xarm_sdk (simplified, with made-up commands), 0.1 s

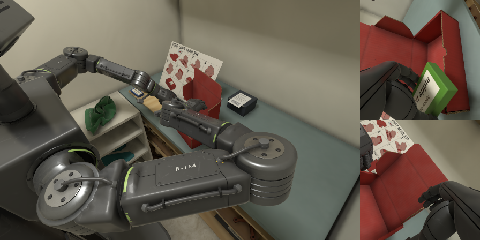R 498 -61 1002, 35 3 -94, 88 32 34, 66, tips 13 0 104, 18 79 105, 3 78 106, -11 79 102, -23 80 90. L 536 155 904, 34 21 -92, -49 87 1, 53, tips 13 -6 105, 18 -71 106, 3 -72 105, -11 -67 102, -23 -68 92. Base. Camera 124 -425 1488, 45 55 -70, 74 -67 -6
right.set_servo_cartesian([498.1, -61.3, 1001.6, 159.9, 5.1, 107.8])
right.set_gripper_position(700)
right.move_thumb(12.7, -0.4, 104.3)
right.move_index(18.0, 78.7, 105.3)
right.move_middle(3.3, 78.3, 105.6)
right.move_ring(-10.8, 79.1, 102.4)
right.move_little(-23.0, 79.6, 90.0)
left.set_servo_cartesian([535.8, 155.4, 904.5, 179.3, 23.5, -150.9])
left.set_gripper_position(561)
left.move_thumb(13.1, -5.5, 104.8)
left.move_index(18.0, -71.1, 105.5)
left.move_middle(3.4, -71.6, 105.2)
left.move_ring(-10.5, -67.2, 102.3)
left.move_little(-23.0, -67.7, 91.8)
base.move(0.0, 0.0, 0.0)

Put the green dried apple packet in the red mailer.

right.set_servo_cartesian([498.1, -61.2, 1001.6, 159.9, 5.1, 107.9])
right.move_thumb(12.9, -0.3, 104.3)
right.move_index(18.0, 79.3, 105.4)
right.move_middle(3.3, 78.5, 105.6)
right.move_ring(-10.7, 78.9, 102.4)
right.move_little(-23.0, 79.7, 90.1)
left.set_servo_cartesian([534.0, 123.4, 905.8, 179.7, 23.8, -162.2])
left.set_gripper_position(403)
left.move_thumb(12.8, -17.9, 104.5)
left.move_index(17.8, -64.3, 105.4)
left.move_middle(3.4, -67.3, 104.4)
left.move_ring(-10.9, -65.5, 102.2)
left.move_little(-23.0, -67.5, 91.8)
base.move(0.1, 0.0, 0.0)
